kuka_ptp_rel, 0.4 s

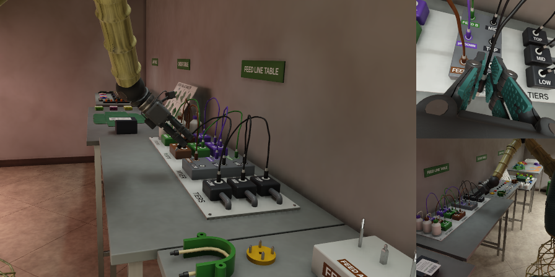R joints 138 36 18 126 43 52 -55, 742 -334 135, 68 -27 -68, -37 -93 0, 12. Torso joints 625. Camera 214 -1279 378, 54 82 -22, 84 -54 4

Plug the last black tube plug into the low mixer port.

PTP_REL {A1 -0.76, A2 8.98, A3 -1.63, A4 -1.73, A5 -21.32, A6 -5.17, A7 -3.08}
GRIP(10.5)
SET_torso({t1 -2.3})
